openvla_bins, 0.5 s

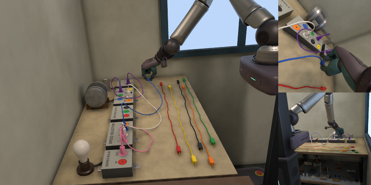R 52 -76 1378, 3 72 69, -98 -10 14, 1, tips 15 35 124, 17 57 125, 7 45 63, -10 42 57, -22 41 52. Base. Camera 580, -8 -91 -40

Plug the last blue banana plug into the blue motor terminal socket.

87 127 95 64 143 156 0 128 128 128 128 128 128 128 129 127 128 128 128 128 129 127 128 128 128
